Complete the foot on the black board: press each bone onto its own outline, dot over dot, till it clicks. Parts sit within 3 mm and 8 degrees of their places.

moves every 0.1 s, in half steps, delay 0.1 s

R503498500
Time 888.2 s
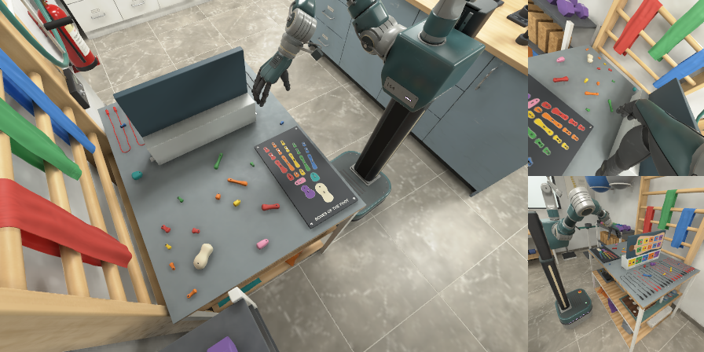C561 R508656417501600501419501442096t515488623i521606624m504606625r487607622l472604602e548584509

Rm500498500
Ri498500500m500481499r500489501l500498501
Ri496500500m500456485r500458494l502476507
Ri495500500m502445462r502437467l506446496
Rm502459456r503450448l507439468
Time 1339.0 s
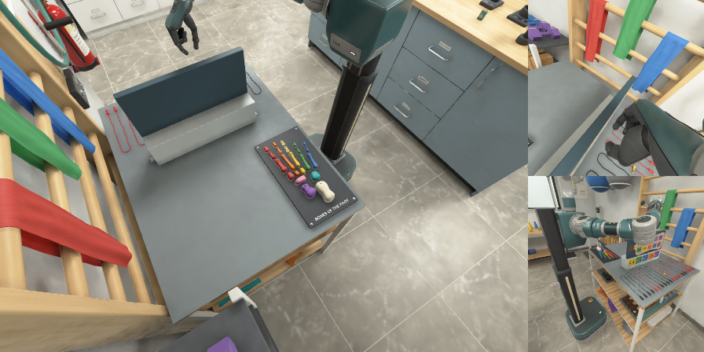C561 R435633448520596482421505439012t515527624i515567625m506543574r490540566l479539560e479608544

R442596560494570500500
R443600556496568501500
R445606552494568503500
R447610549493570504500
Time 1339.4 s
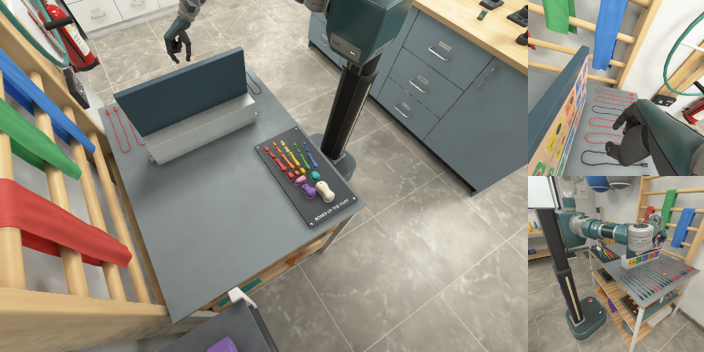C561 R421654461507595470401503486012t515527624i515567625m506543574r490540566l479539560e484613551

R452612545494570506500
R456614541496570504500e472514466
R460618537497570506500e464516449
R463616531496568507500
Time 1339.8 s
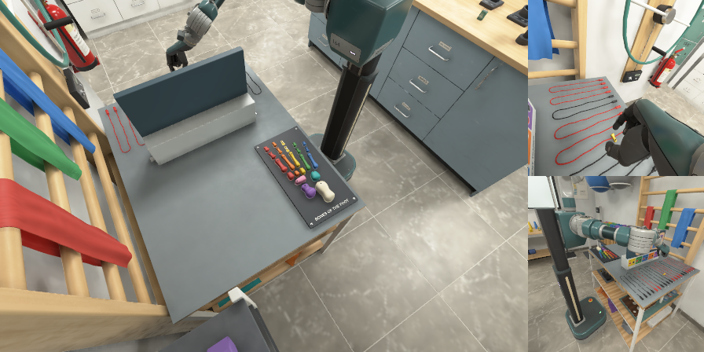C561 R409678471488594467407501536012t515527624i515567625m506543574r490540566l479539560e481617548

R469608525496564507500
R474596520499556507500
R484574513500544506500
R491554508500532503500
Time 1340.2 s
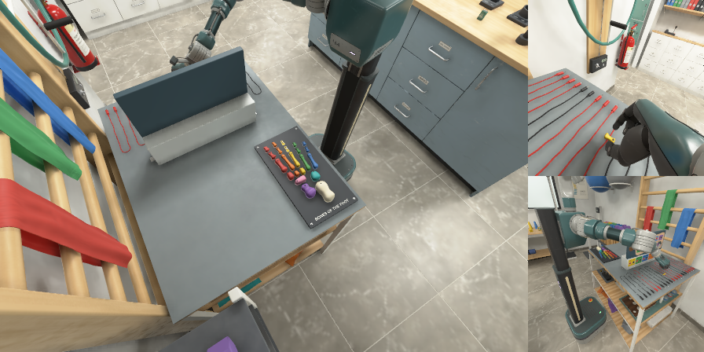C561 R400702477470592475433498574012t515527624i515567625m506543574r490540566l479539560e474623534

R497526506500518503500
hold
R503498500
hold
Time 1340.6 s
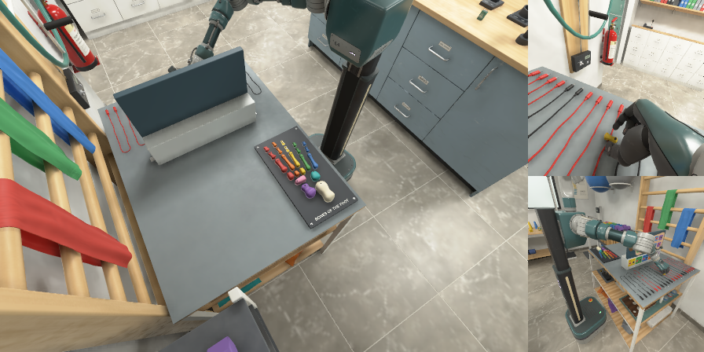C561 R399709479464591480445497584012t515527624i515567625m506543574r490540566l479539560e471627528

hold
hold
R503496497
hold
hold
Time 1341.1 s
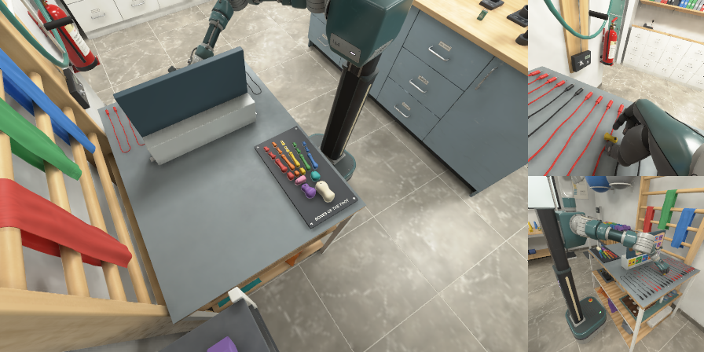C561 R399709479465591480445497583012t515527624i515567625m506543574r490540566l479539560e471628528

hold
R494508500
R486518500499500499500e494504483
R489522500
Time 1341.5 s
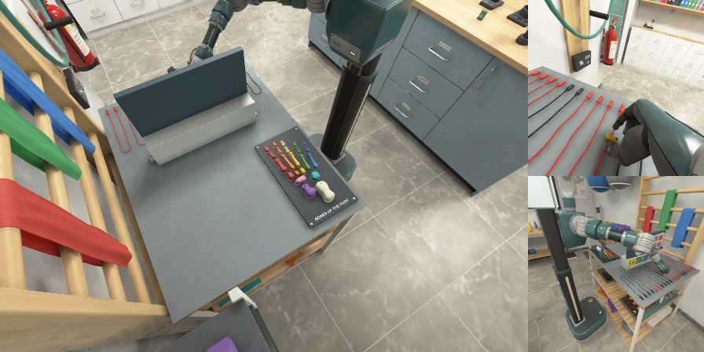C561 R397710478465591480445497583012t515527624i515567625m506543574r490540566l479539560e471628527

R497518500
R504512501
R504506501t500502500i500498500
R503504500t500504500i500496500
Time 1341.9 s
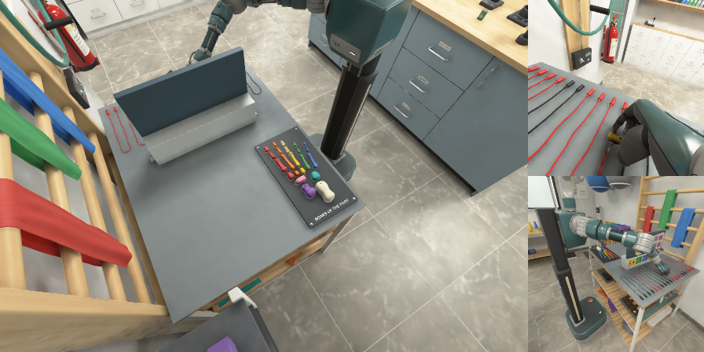C561 R396714479465591479445498583012t515528624i515567625m506543574r490540566l479539560e471629525

R501502499i500496500
R501500499t499503500i500496500
Rt499503500i500496500
Rt500503500i501495500
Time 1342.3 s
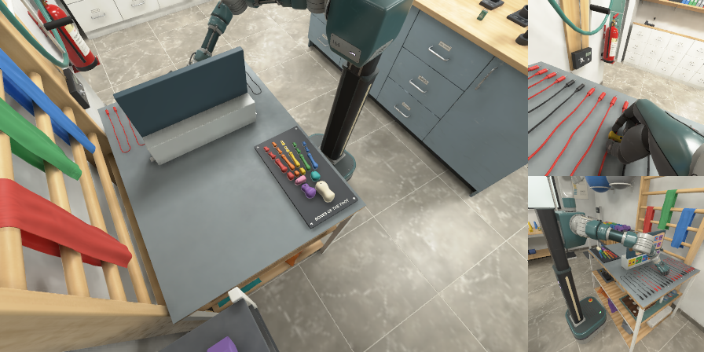C561 R396715478465591479445498583006t515531624i515562625m506543574r490540566l479539560e470629524

Rt500504500i501495500
Rt500504500i501495500
Rt500501499i500498499
Rt500505498i501495498m500500498r500501498l500500498
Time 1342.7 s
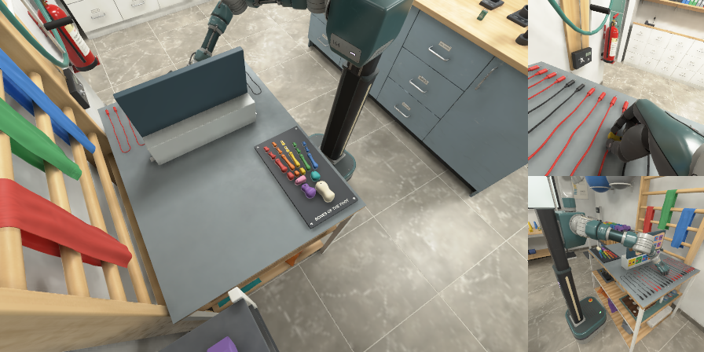C561 R396715478465591479445498583003t516532625i516558626m506543574r490540566l479539560e470629524

Rt500506498m500500497r500500497
Rm500500497r500500497l500500497
Rm500500497r500500497
R503498500m500500497r500500497l500500498
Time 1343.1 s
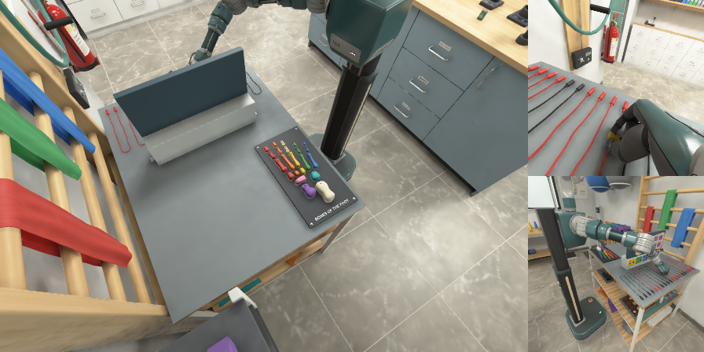C561 R396715478465591479445498583003t516533624i517557625m506543571r490540563l479540557e470630524

R503496500m500500497l500500498
R503494500t500505499i500496499m500500497r500501498l500501498
R503488500t500504499i500497499
R503482500i500496499m500501500
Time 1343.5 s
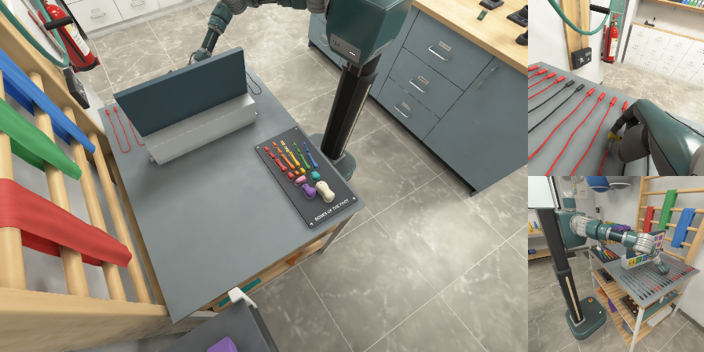C561 R396714479465592479445498583003t516533624i516558625m507544567r490541560l478540555e471629525

R503476500m500500501
R503474500r500500501
R503482500
R503492500
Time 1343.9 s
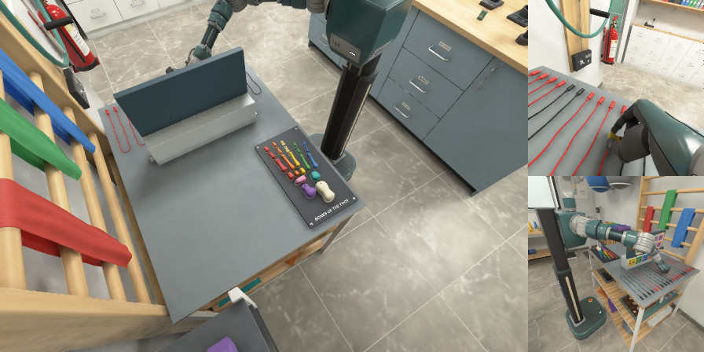C561 R396710479465591479445498583003t516533624i516558625m507544568r490541560l478541554e471628526

hold
hold
R511478494501492499500
R521456490503482497500
R530434485503474494500
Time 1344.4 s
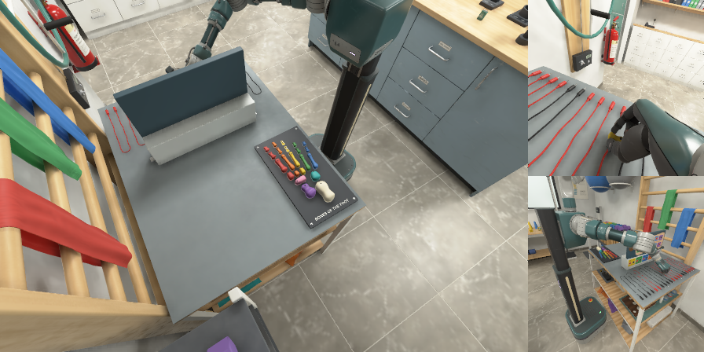C561 R397708478466592479443498582003t516533624i516558625m507544568r490541561l478541554e471627528

R534420480504470493500e515464541
R536412473504468496500e517464540
R537410469503468497500e515472533
R537410469503468497500
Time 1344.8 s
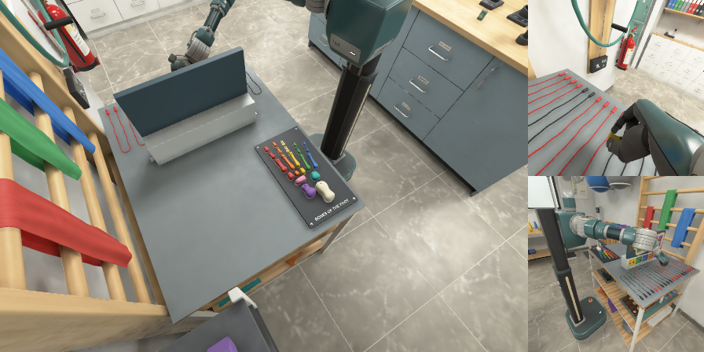C561 R404692474475593475427498568003t516533624i516558625m507544568r490541561l478541554e474620536

R536410468501470496500
R536410468503470497500t501505499i501495498
R534410466503470497500t500504499r500500499
R537412463501468499500i500496499
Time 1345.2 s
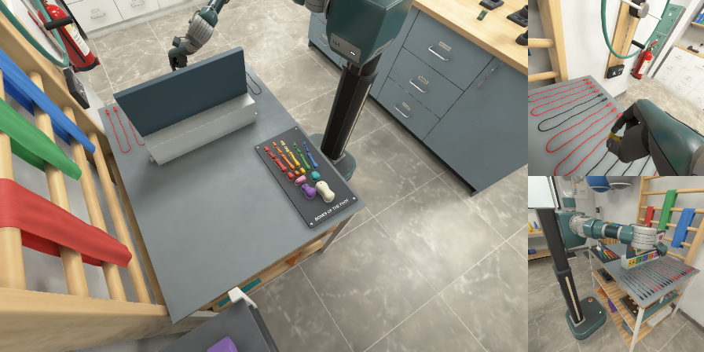C561 R411673467483595472413499550003t516533624i516558625m507544568r490541561l478541554e478615543

R537412463501468499500
R540414463500468500500
R541414462499468499500
R543416461499466499500e501480499
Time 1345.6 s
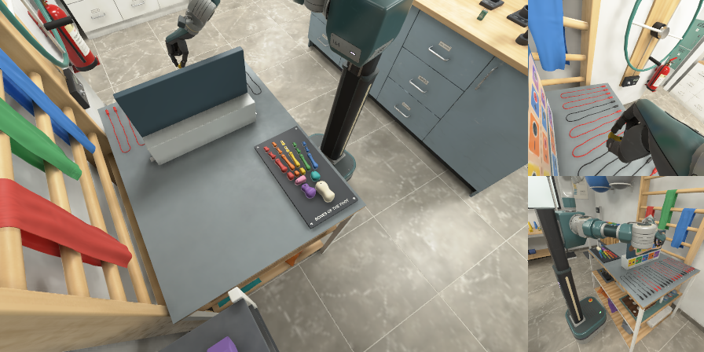C561 R419654459491595470404499528003t515533624i516558626m507544568r490541560l478540554e479612545

R544420456500464500500e499478496
R547424456500464500500e497482494
R548432458499462499500e496484490
R551440458499462499500
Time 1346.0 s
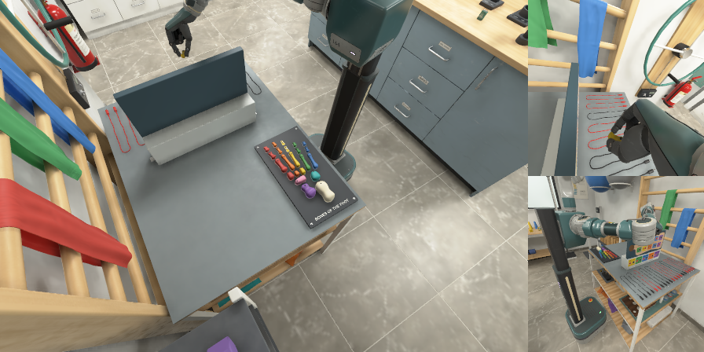C561 R429637450499595469400500502003t515533624i516558626m507544568r490541560l478540554e479608543

R553448459497462500500
R554458461497464500500
R557468461497464500500
R560480458497462500500
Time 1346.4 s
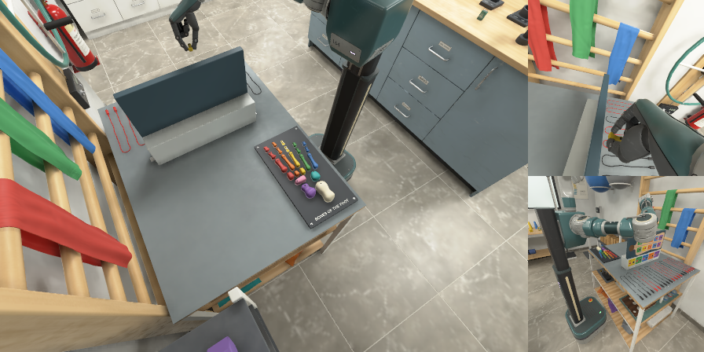C561 R441625441510595469404500471003t515533624i516558626m507544568r490541560l478540554e477605540

R562488458496464499500
R567502459496464499500
R571514458496464499500e497500494
R574530458496464499500e497502494
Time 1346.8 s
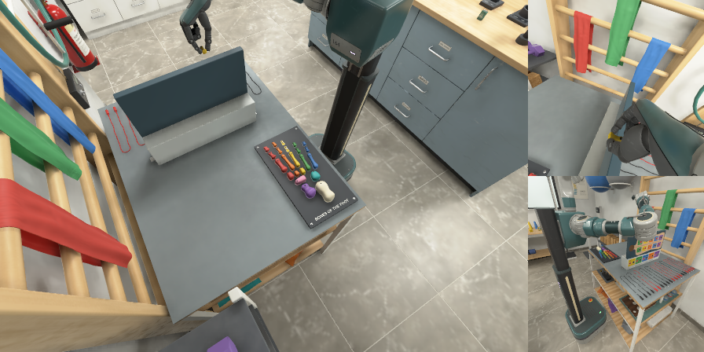C561 R453623433518594470414500449003t515533624i516558626m507544568r490541560l478540554e476605539

R577540458494466500500
R577552461494472500500
R574558464496476499500
R571564467494478497500
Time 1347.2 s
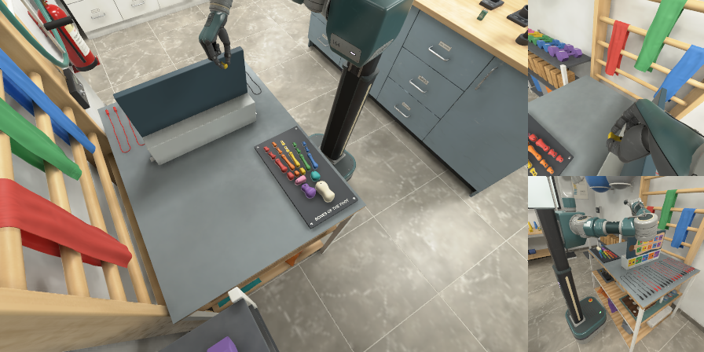C561 R469632424525593472429498429003t515533624i516558626m507544568r490541560l478540554e475606537

R569568468494480497500
R568570469496484499500
R567572471494488500500
R564574474494490500500e489522477
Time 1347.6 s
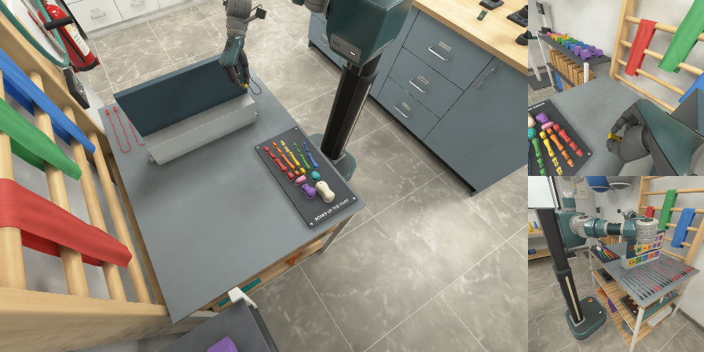C561 R484646418531591473441497420003t515533624i516558626m507544568r490541560l478540554e472610532

R562576475496494499500e486524472
R561578474496498499500
R561580474
R558580476497504500500
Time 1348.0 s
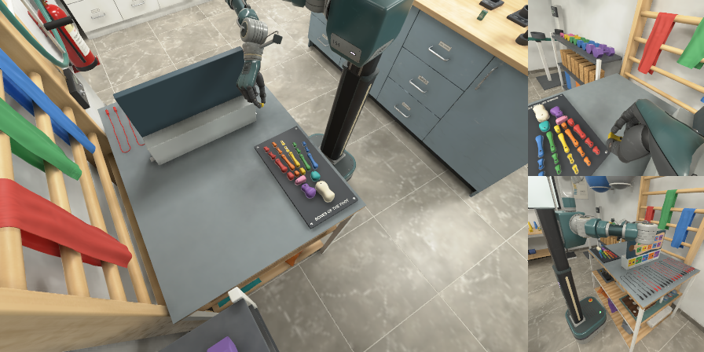C561 R497663412533590472445494417003t515533624i516558626m507544568r490541560l478540554e469616525

R557582478497508500500
R555582476496514499500
R552582476496520499500e506580443
R548580478497528500500
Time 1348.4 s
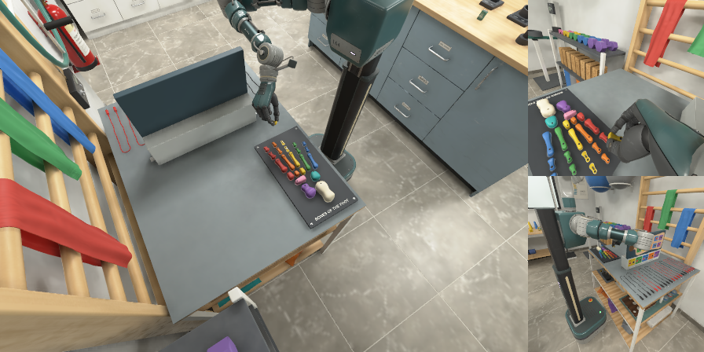C561 R510681407532589468440493420003t515533624i516558626m507544568r490541560l478540554e468631514

R545576480497534500500
R537566483497536500500
R528556486499536501500
R521546487500536500500e533564451
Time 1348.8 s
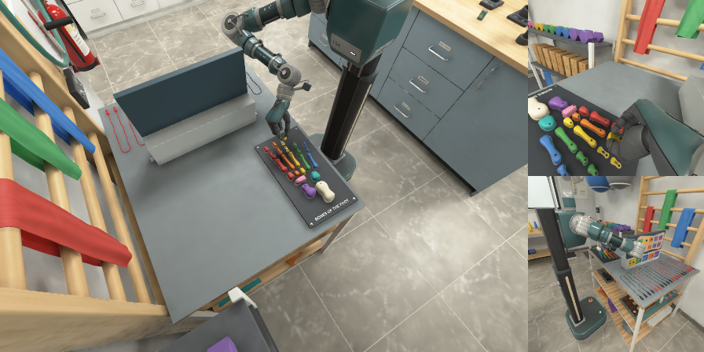C561 R518697402525588460423492436003t515533624i516558626m507544568r490541560l478540554e473651502

R518536490500534500500e531552455
R511520494500522500500e520532475
Re507510493
hold
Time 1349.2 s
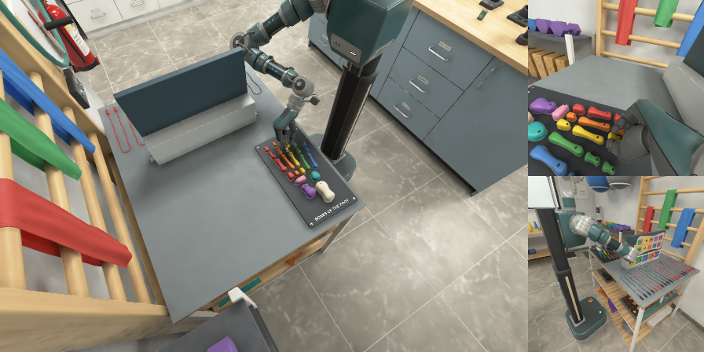C561 R522704400515588455411492456003t515533624i516558626m507544568r490541560l478540554e479662493

hold
hold
hold
R504508499503502500500
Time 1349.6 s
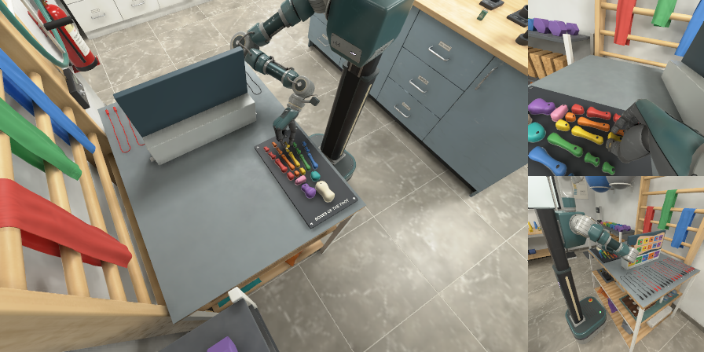C561 R521705400515588455411492456003t515533624i516558626m507544568r490541560l478540554e479662493

R506518500504504501500
R506522500
R504522501
R501518501
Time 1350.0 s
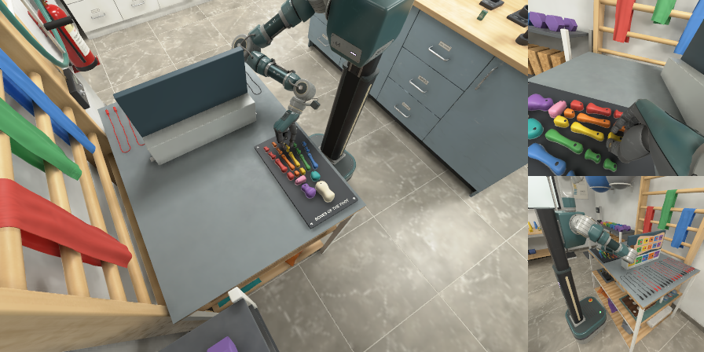C561 R522708400514589456410493457003t515533624i516558626m507544568r490541560l478540554e481664492

R500512500
R501508499
R501508499
hold
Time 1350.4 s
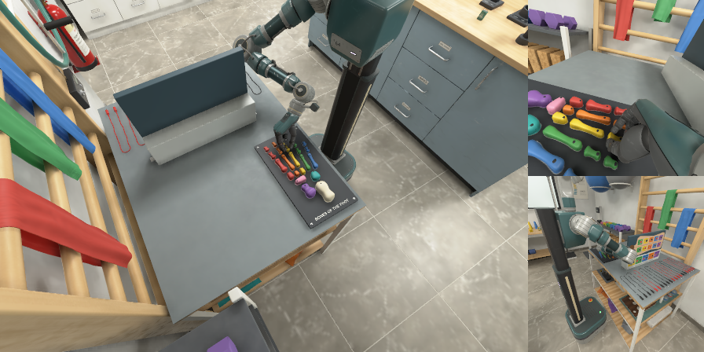C561 R522711400514589456410493457003t516533624i516558625m507544568r490541560l478540554e482665493

hold
Rt500503500i501497499r500500501
Rt500501500i500499500r500500501
Rt500499500i500501500r500500499
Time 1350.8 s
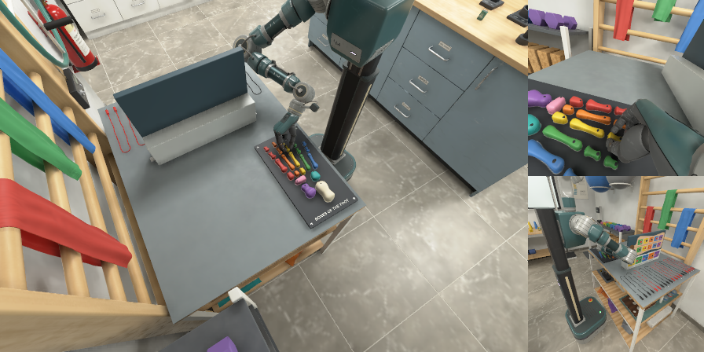C561 R522711400514589456410493457003t516533624i516558625m507544568r490541560l478541554e482665493

Rt500499500i500501500r500500499
R503502500t500498500i500502500
Rt499498500
hold
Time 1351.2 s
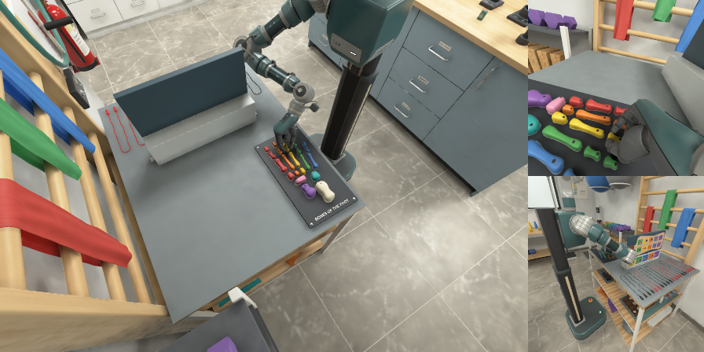C561 R522711400514589456410493457004t517532624i516559626m507544568r490541560l478540554e482665493

Rt499497500
R503500500t498497500
R503494500
R503488500t498497500
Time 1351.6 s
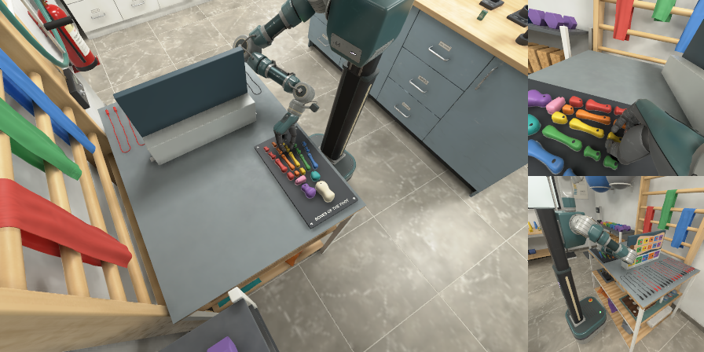C561 R522711400514589456410493457006t517531624i516560626m507544568r490541560l478540554e482665493

R503482497500500500500t499499501i499503500m500500501r500500502l500500501e493490493
R503482500503500500500t499502501i500497500m500500506r500499507l501499505e492488491
R501488501508500500500t500505500i501494500e493490487
R501494501516500499500t500507500i501494500
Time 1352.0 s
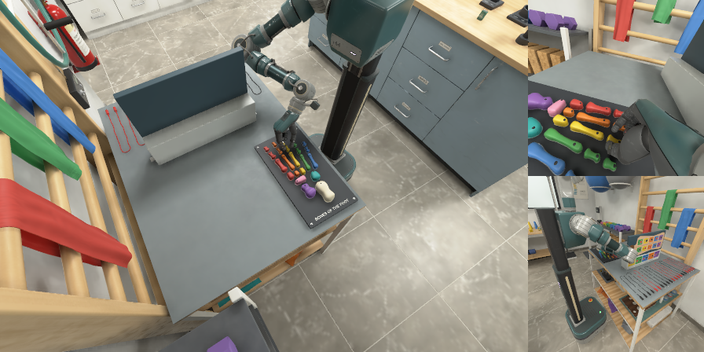C561 R522708401514589458410494457007t515530625i516560626m507543572r491540564l479540557e480664492

R500498503520498500500t500506500i500494500
R501502504520498500500t500505500i500495500
R501504501513500501500t500505500
R503504500t500505500
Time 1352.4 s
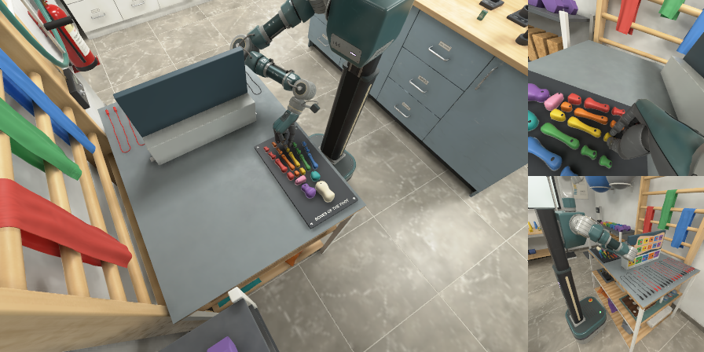C561 R521708402514594470410500456000t515537625i516552626m507544574r490540566l479539559e480662488

R503506500t500505500i500499500
R503512500t500504499i501495499r500500499
R501518501t501507497i502491497m500500498r500500498l500500499
R501526501m500500497r500500497l500500498
